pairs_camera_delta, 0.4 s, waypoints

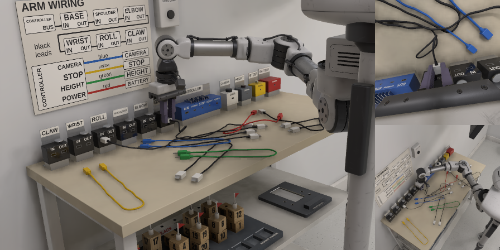R -61 -22 1388, 0 92 38, -73 26 -63, 17. Base. Camera 460, -6 -95 -31

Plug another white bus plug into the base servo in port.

position x=+10 y=+3 z=-11 rotation rx=+0.8 ry=-0.3 rz=+0.8 grip=-17 | base forward=+0 left=+0 turn_left=+0.0
